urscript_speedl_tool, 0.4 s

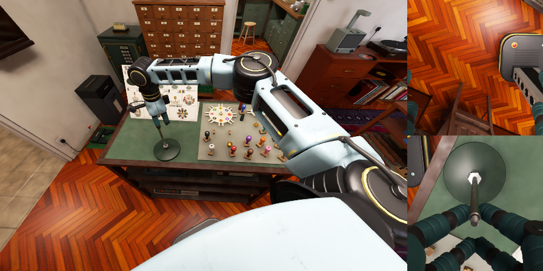R -176 424 390, 0 100 0, -47 0 88, 3, tips 18 -10 130, 19 10 131, -19 5 130, -19 -5 130. L -508 224 -56, 0 100 -1, 90 0 43, 112, tips 19 66 131, 19 -66 131, -19 -66 131, -19 66 131. Base. Head -26 52. Camera 622, 0 79 61, 100 0 0

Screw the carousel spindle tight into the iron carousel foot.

speedl(in_tool([0.015, -0.035, 0.000, 0.00, 0.01, 2.00]), a=5) # right
rq_move(255) # right
set_thumb([0.000, 0.000, 0.000]) # right
set_index([0.000, 0.000, 0.000]) # right
set_middle([0.000, 0.000, 0.000]) # right
set_ring([0.000, 0.000, 0.000]) # right
speedl(in_tool([0.000, 0.000, 0.000, 0.00, 0.00, 0.00]), a=5) # left
rq_move(0) # left
set_thumb([0.000, 0.000, 0.000]) # left
set_index([0.000, 0.000, 0.000]) # left
set_middle([0.000, 0.000, 0.000]) # left
set_ring([0.000, 0.000, 0.000]) # left
set_base([0.000, 0.000, 0.000])
set_head([0.00, 0.00])
